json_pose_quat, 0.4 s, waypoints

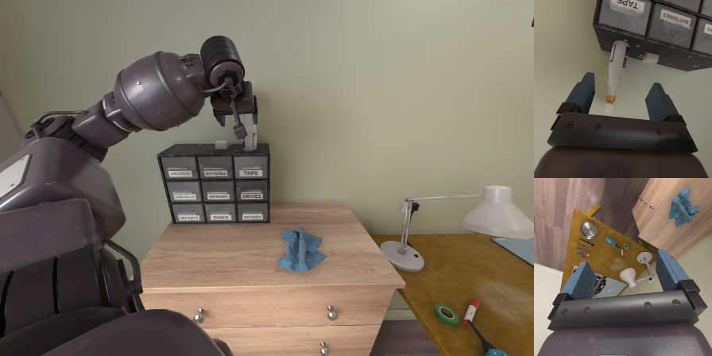R 460 13 566, 0 0 -100, 0 100 0, 94. L 438 534 435, 53 56 -64, -75 65 -6, 80. Camera 130 69 496, 61 69 -40, 75 -66 0
{"right": {"position": [0.460, 0.013, 0.566], "rotation": [0.001, 0.000, -1.000, 0.000], "gripper": 0.094}, "left": {"position": [0.438, 0.534, 0.435], "rotation": [0.399, -0.389, 0.817, 0.150], "gripper": 0.080}}

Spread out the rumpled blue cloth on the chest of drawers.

{"right": {"position": [0.459, 0.014, 0.566]}, "left": {"position": [0.416, 0.466, 0.291], "rotation": [0.244, -0.451, 0.855, 0.078]}}
